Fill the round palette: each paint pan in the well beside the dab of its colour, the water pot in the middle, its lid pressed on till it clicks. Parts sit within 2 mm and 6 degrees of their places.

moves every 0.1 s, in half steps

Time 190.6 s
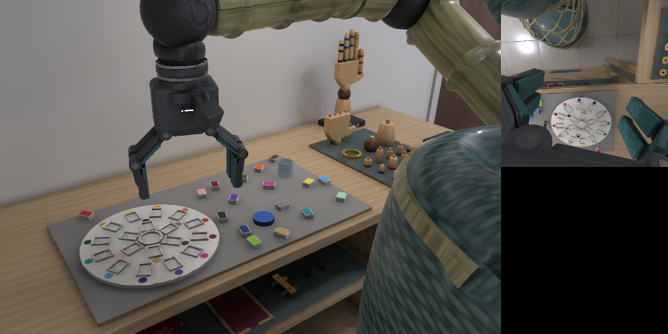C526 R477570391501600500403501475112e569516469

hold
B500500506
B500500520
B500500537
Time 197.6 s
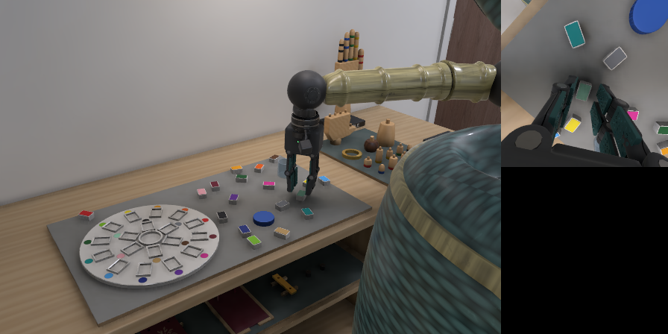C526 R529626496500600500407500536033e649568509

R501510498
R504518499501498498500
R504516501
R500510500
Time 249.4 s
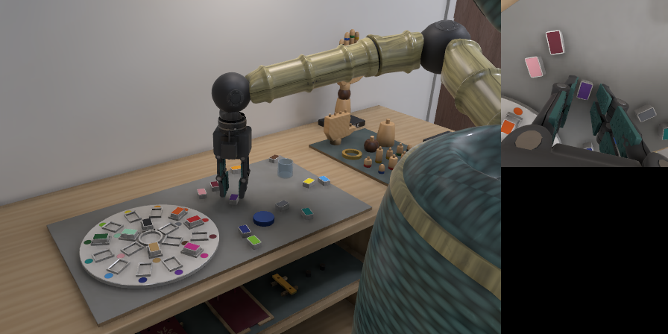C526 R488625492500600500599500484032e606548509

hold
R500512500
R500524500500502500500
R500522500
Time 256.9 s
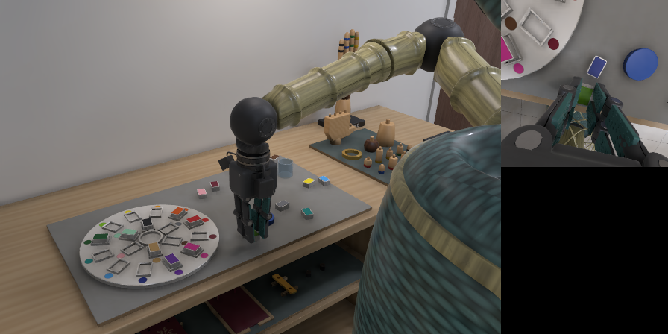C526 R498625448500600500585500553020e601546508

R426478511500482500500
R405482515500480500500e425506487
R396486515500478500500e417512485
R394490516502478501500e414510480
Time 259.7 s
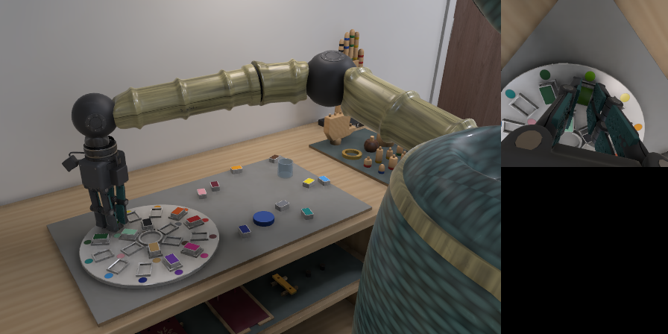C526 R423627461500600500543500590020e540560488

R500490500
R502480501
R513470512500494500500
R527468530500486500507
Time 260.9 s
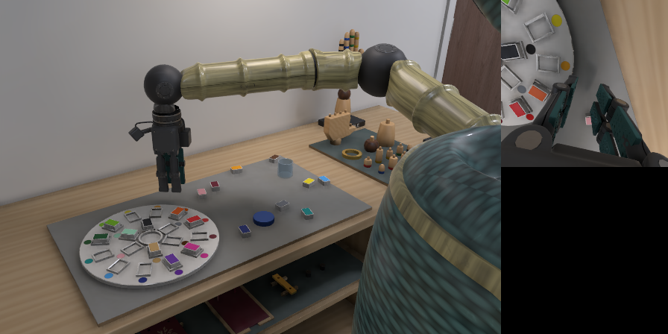C526 R454621494500600500507500600032e572559505

R568500575501478498500
R568502575501478498500
R567502574500478500500
R568504575500476500500
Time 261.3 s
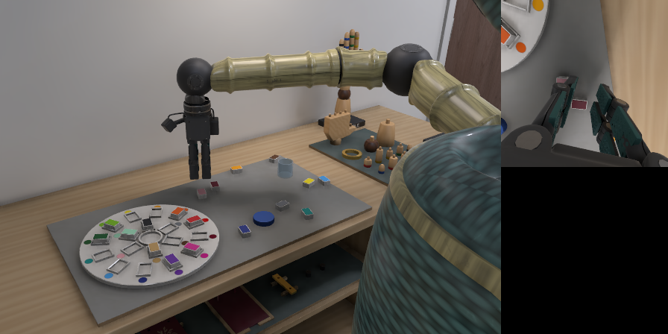C526 R469621510500600500490500599032e588560510

R568506575500476500500e564514516
R567508574501478498500e563518513
R563508571501478498500
R557508564500478500500
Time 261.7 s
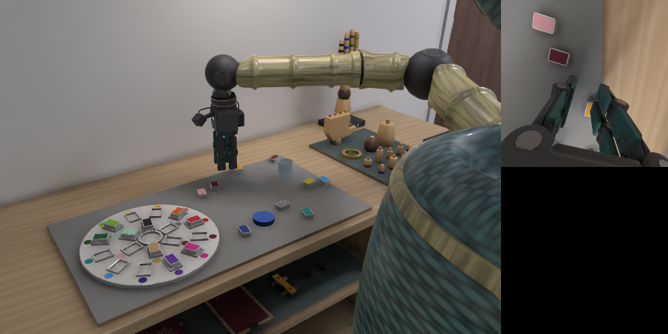C526 R483623526500600499472500596032e602564512

R543510547502482501500
R529514531502488499500
R513510514501494498500
hold
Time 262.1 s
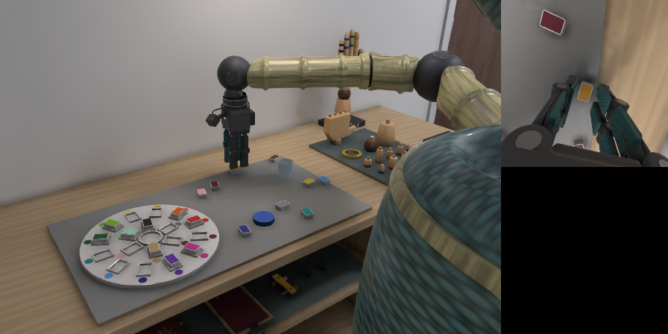C526 R489625532500600500465500594032e608565513

hold
hold
R500512500
R501522502500498500500
R501520502
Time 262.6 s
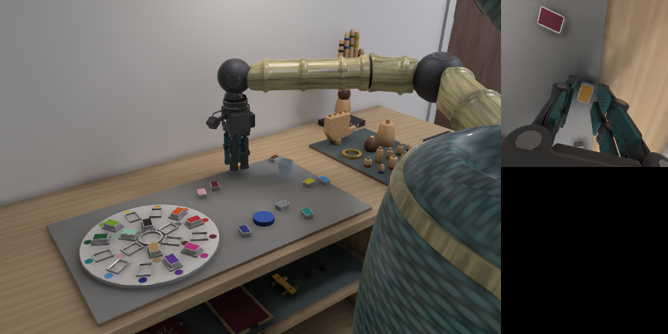C526 R489627532500600500465500594032e608566513

R500512500
R499506498
R498502499500500500484
R500500500500502500500
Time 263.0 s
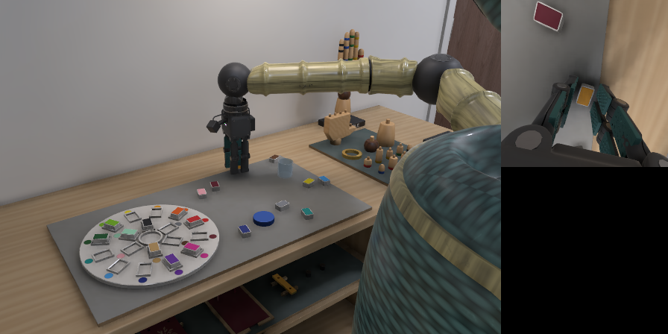C526 R489629532500600500464500593032e608567513

hold
hold
hold
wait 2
R500482500
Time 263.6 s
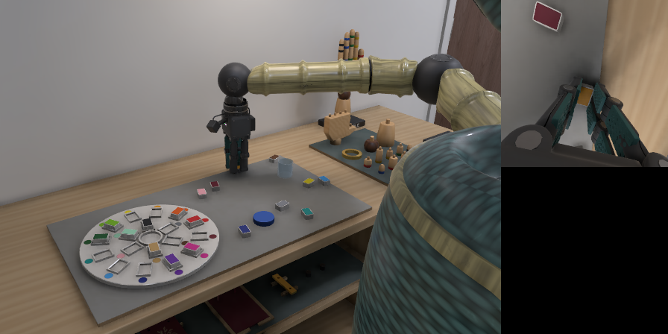C526 R489629532500600500465500594020e608567513

R499468498
R491466487500490500500
R480474476500480500500
R468480460500472500500
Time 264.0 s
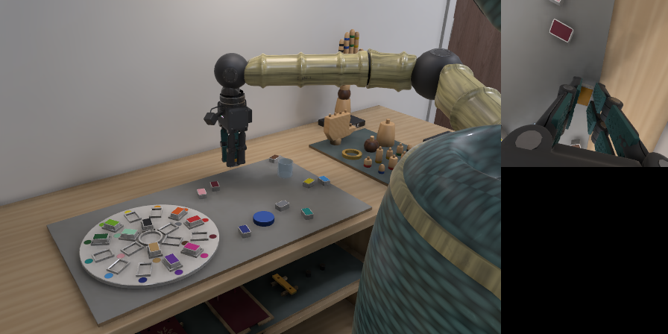C526 R487623530500600500458500591020e606564513

R457482445500466500500e464498496
R453484437500462500500e460500495
R453488437500462500500e456498494
R453490439500462500500
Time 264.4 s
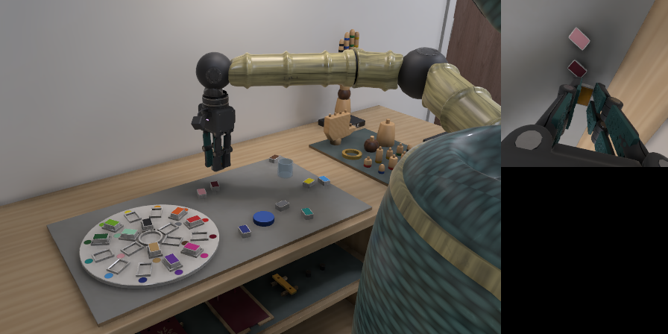C526 R476620516500600500432500574020e598563512

R453490439500464500500
R453492439500464500500
R453494437500464500500
R453496437500462500500
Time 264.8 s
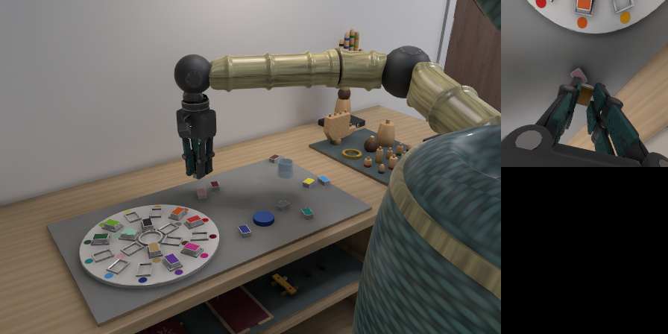C526 R466618502500600500415500552020e587562510

R453498439499462502500
R453500439499464502500e449510488
R454502440500464500500
R454504440500464500500
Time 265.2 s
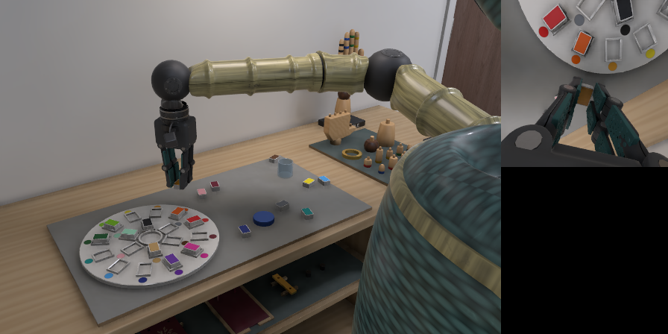C526 R456618491500600500404500529020e576563507

R454504440500464500500
R456506440500462500500
R461510448500464500500
R469516460499472502500
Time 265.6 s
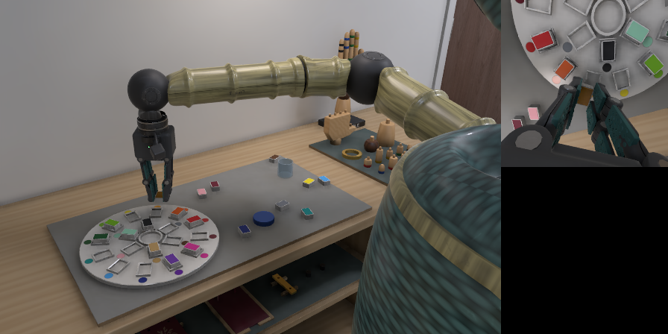C526 R446620477500600500400500499020e565563503

R480518474499480502500
R491510487500490500500
R497502495500496500500
hold
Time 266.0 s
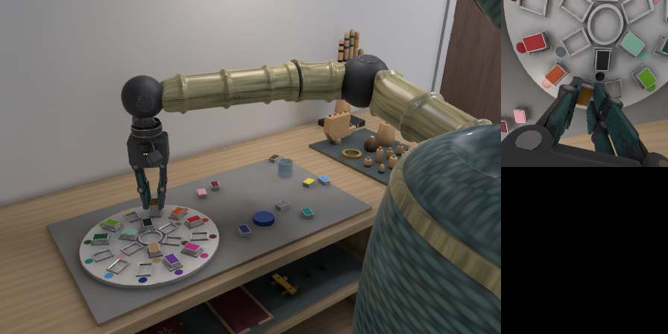C526 R444622475500600500400500492020e562565502

hold
R499510502
R499522502
R500526500
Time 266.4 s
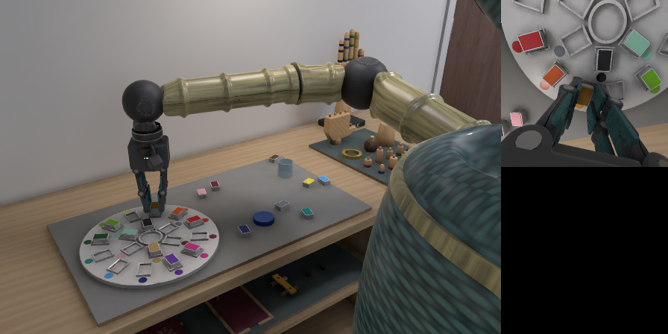C526 R444625475500600500400500492020e562566502

R500520500
R500510500
R500504500
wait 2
R500502500500500500510
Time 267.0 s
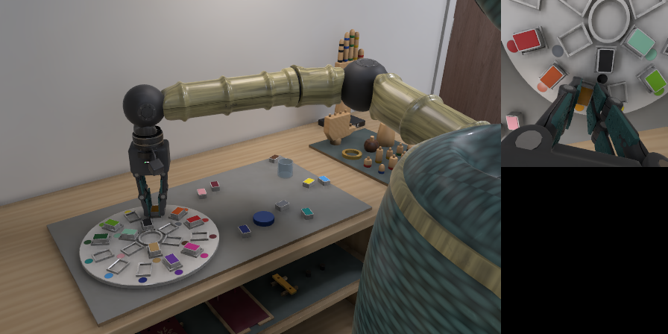C526 R444627475500600500400500492020e562567502

R500498500500500500505
R500490500
R504478501e502496501
R512470510500496500500
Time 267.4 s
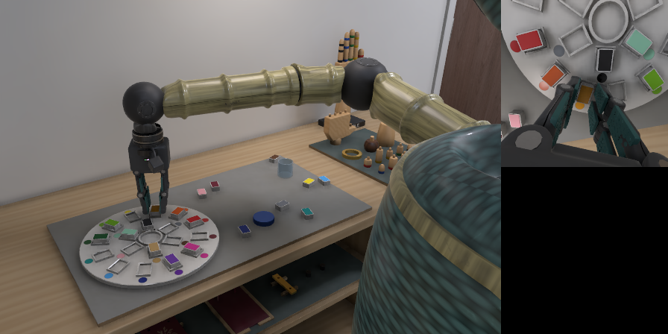C526 R444625475500600500400500492025e562566502

R525470523500492500500
R541480538500490500500
R556494551500488500500
R561506556500486500500
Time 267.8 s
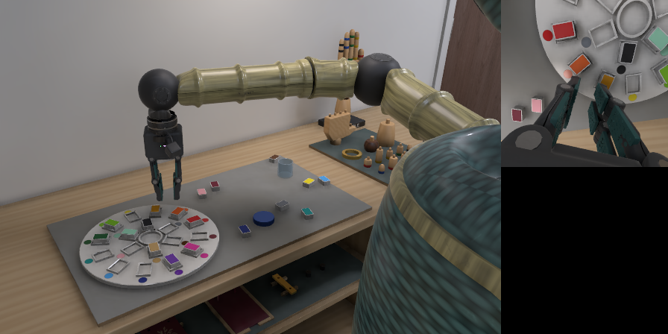C526 R453621483499600500401500485025e572565506

R563508559501488498500
R558510553501488498500e559516520
R553510548500488500500e557516518
R540516536500490500500
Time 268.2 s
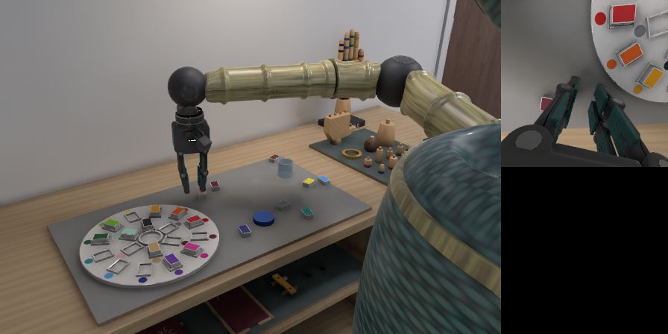C526 R466623494499600500403500475025e586567510

R527518524501492498500
R511512511
hold
R500500500500500500500
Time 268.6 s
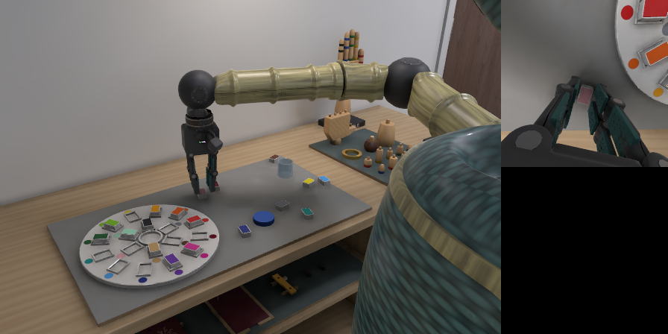C526 R469625498500600500404500472025e589568511

R499500498
hold
hold
R496506499
R494514500500502500500
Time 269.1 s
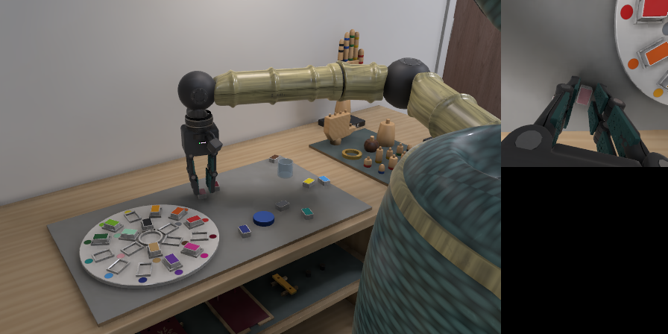C526 R469626498500600500404500472025e589569511

R496518501
R498518499
R500510500
R500504500500500500491
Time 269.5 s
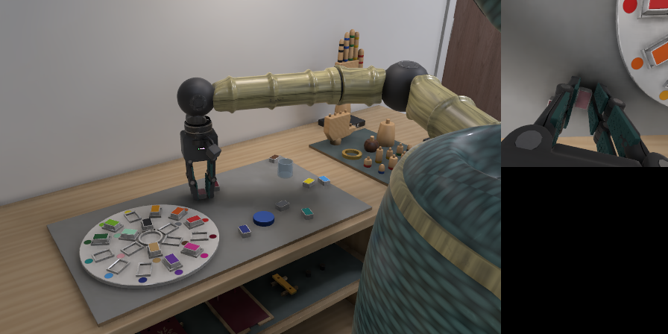C526 R468630498500600500404500472025e588570511

R500500500500498500500
hold
hold
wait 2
R500482500
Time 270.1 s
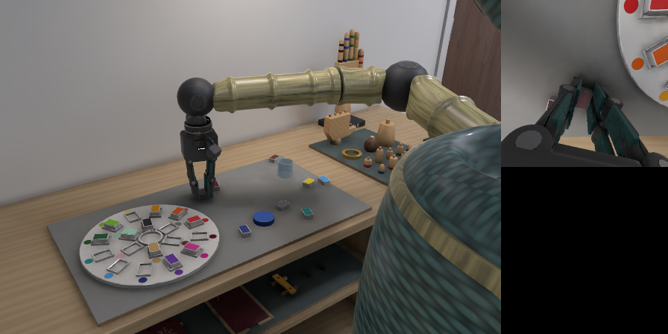C526 R468630498500600500404500472020e588570511

R499468498
R492464483500510500500
R482472466500520500500
R472478444500528500500
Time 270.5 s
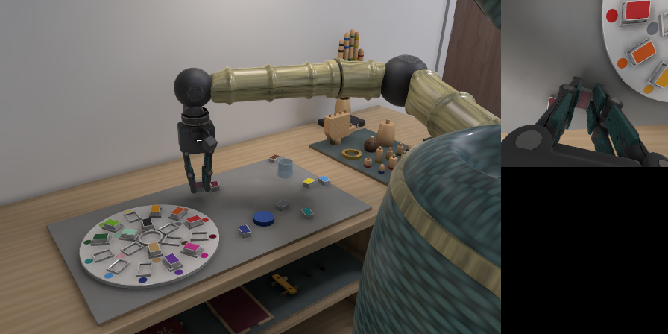C526 R467623494500600500402500479020e586566510

R462480427500534500500e456486486
R458482420500536500500e447490483
R458486418498536499500
R458490420498536499500
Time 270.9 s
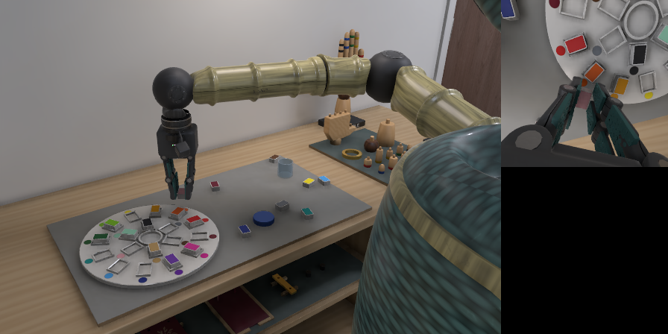C526 R459620480500600500400500502020e575563507

R458494420500536500500
R458496418500536500500
R460498418499536502500
R460500420499536502500
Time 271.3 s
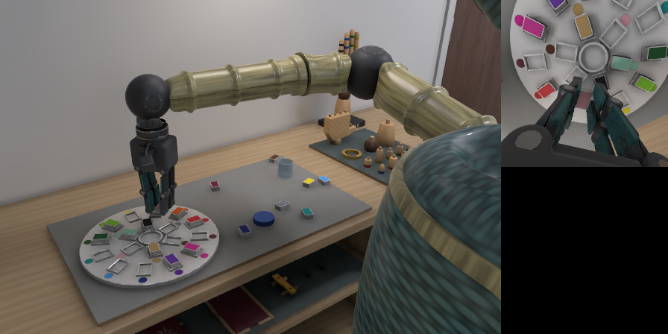C526 R450618463501600500404501529020e562560501

R458504420500536500500
R461508425500536500500e441498467
R465510430499536502500e450504472
R475514449499530502500
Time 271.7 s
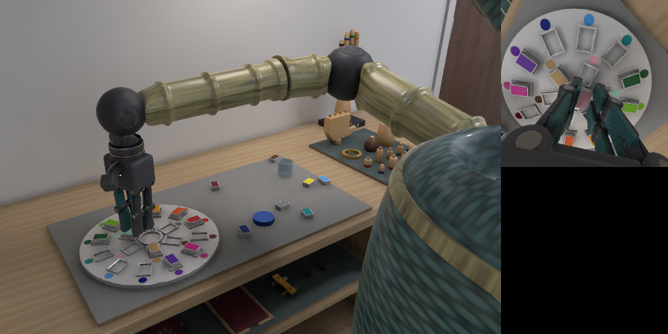C526 R440620444500600500418500557020e550558494

R482518466499520502500
R490514483498510499500
hold
hold
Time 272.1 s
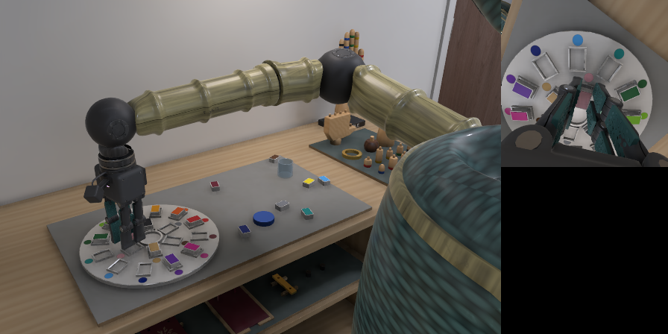C526 R438623440501600500424501565020e546559492

hold
R500508500
R500518500
R500524500
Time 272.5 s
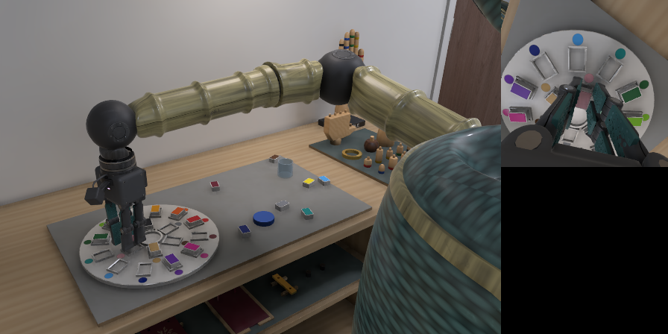C526 R438625440500600500424501565020e546560492

R500522500
hold
hold
R500502500
hold
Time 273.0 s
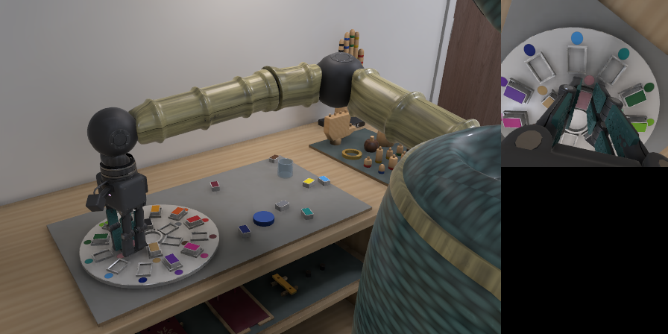C526 R438627440500600500424501565020e546561492

R500502500499500502510
R500500500499500502505
R500496500
R500486500
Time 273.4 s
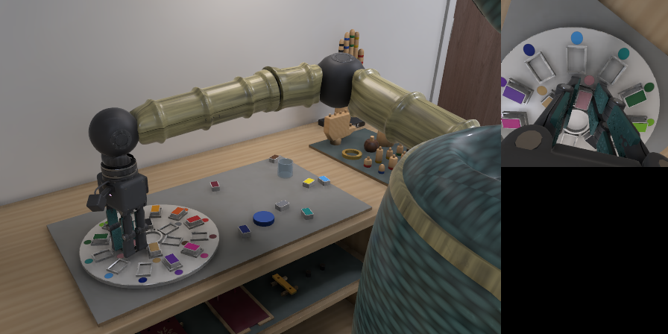C526 R438627440500600499424500565025e546562493

R501480502
R512472516
R526470534501500498507
R542478559
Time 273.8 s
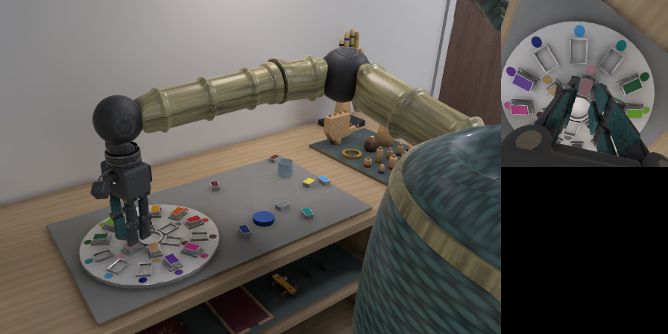C526 R440622443500600500424500565025e550558494

R553490579500500500500
R560496589
R561500586e579508538
R559502585e579514536
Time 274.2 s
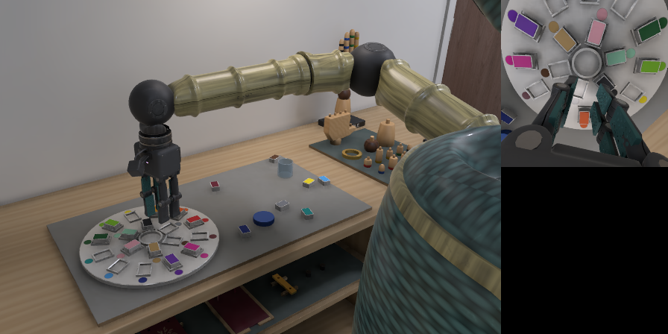C526 R453620461500600500424500565032e567559503

R561504587501498498500
R563504588
R561502586
R559500585
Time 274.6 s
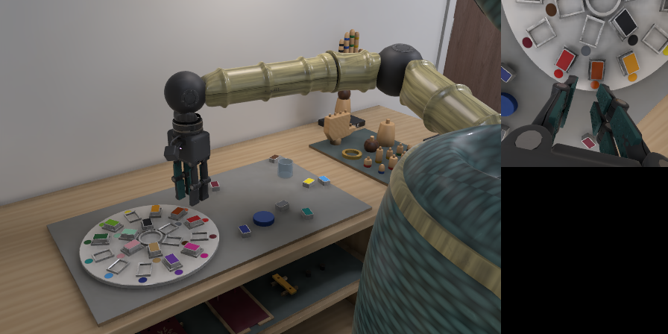C526 R467621480500600500423500564032e584560509

R559498587e572510518
R561498587
R561500586502498501500
R561500586
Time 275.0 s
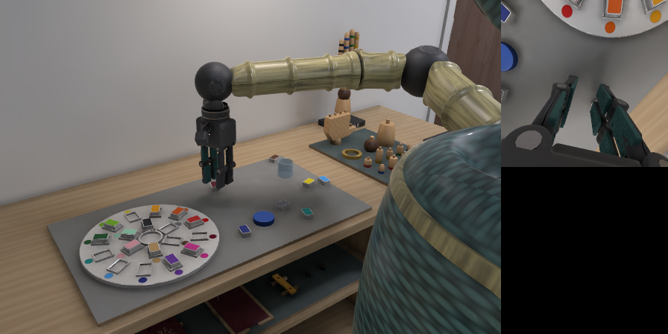C526 R480621499500600500423500563032e600562512

R561500586
R561502587e559512506
R559504587e559514504
R561506587e555514503
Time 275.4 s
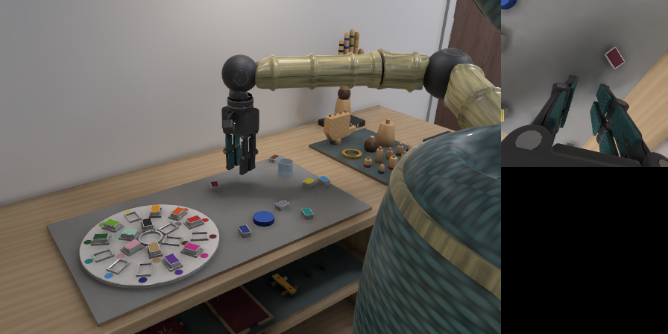C526 R494621518499600500422500563032e615564513

R559504585
R559504585501498498500
R559506585
R557506580
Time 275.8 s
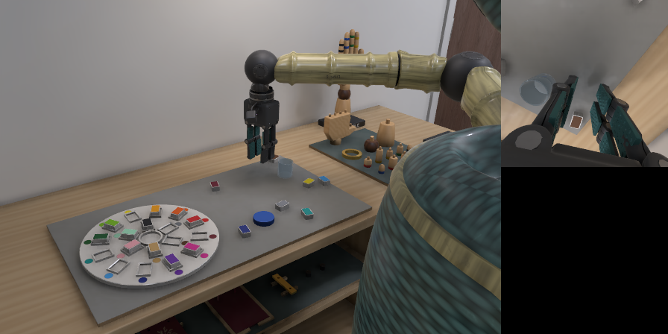C526 R505622535500600500422500562032e625566513

R552508575
R538510556
R525510536
R512506516
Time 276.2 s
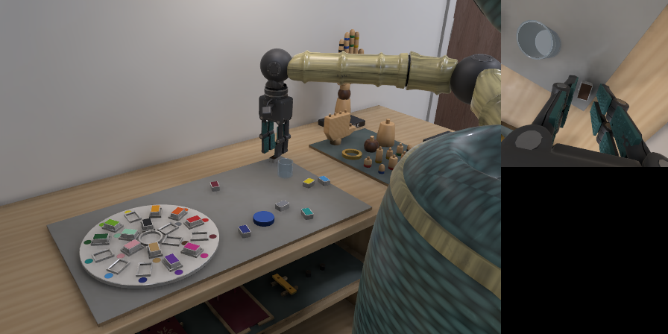C526 R516625550500600500422500562032e631567513

hold
hold
hold
hold
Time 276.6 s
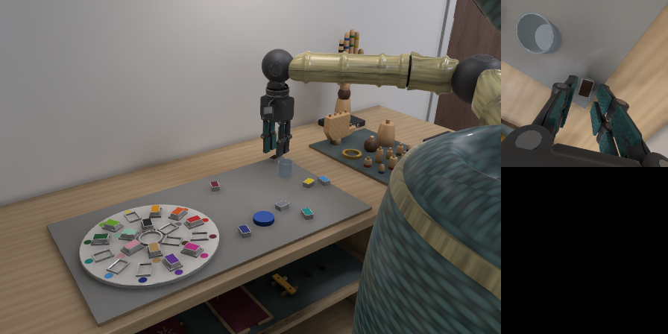C526 R517625550500600500422500562032e631567512

R500512500e499514502
R500522500500502500500
R500522500
R500512500
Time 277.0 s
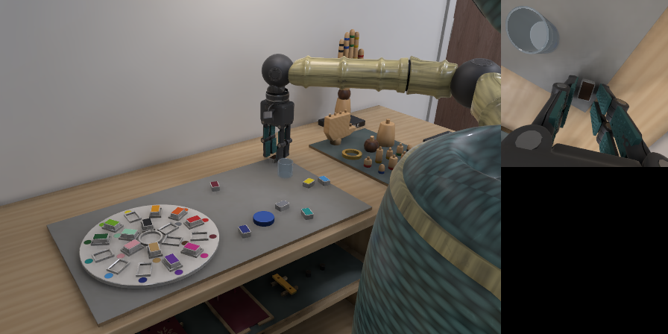C526 R517629551500600500422500563032e631570513

hold
R498502499500500500484
R498500499500498500500
hold
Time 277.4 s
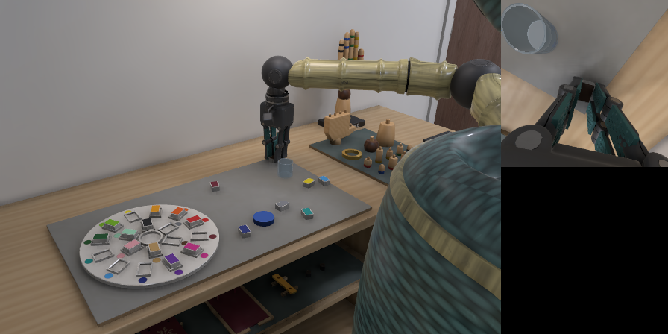C526 R517629551500600500422500563020e631570513

hold
R501484498
R499468496
R489466480500508500500
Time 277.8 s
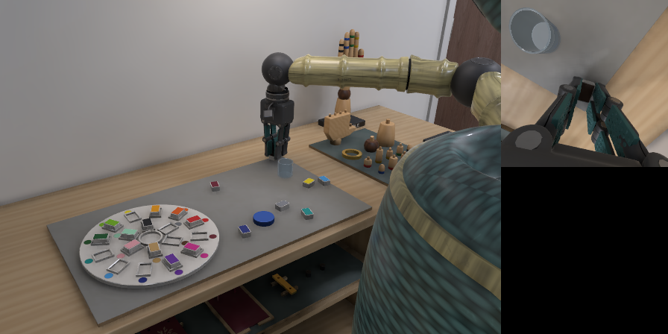C526 R517626550500600500422500562020e631568513

R478474461500516500500
R462482434500522500500
R452482412500526500500
R446484402500526500500e466488501
